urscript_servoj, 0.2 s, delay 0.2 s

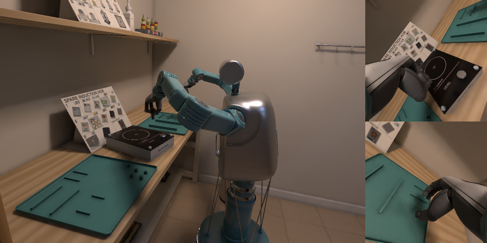R joints 135 70 -98 122 78 -85 61, 502 -318 173, 0 0 -100, 99 -17 0, 46, tips 15 17 124, 24 78 126, 6 78 125. L joints 150 66 -109 121 99 -69 32, 476 243 203, 0 0 -100, -91 41 0, 0, tips 21 -44 80, 17 -47 124, 6 -44 75. Torso joints 194. Base. Camera 57 1163 529, 26 -91 -32, -95 -30 6
servoj([2.3578, 1.2302, -1.7028, 2.1308, 1.3684, -1.4859, 1.0594]) # right
rq_move(133) # right
set_thumb([0.015, 0.017, 0.124]) # right
set_index([0.024, 0.078, 0.126]) # right
set_middle([0.006, 0.078, 0.125]) # right
servoj([2.6161, 1.1580, -1.8977, 2.1178, 1.7279, -1.2128, 0.5625]) # left
rq_move(255) # left
set_thumb([0.021, -0.044, 0.080]) # left
set_index([0.017, -0.047, 0.124]) # left
set_middle([0.006, -0.044, 0.075]) # left
set_torso([0.194])
set_base([0.000, 0.000, 0.0000])

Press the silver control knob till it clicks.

set_index([0.024, 0.077, 0.126]) # right
set_middle([0.006, 0.077, 0.125]) # right
servoj([2.6154, 1.1584, -1.8978, 2.1181, 1.7283, -1.2122, 0.5608]) # left
rq_move(183) # left
set_thumb([0.017, -0.014, 0.122]) # left
set_index([0.017, -0.092, 0.127]) # left
set_middle([0.004, -0.069, 0.116]) # left
set_base([0.000, 0.000, -0.0001])
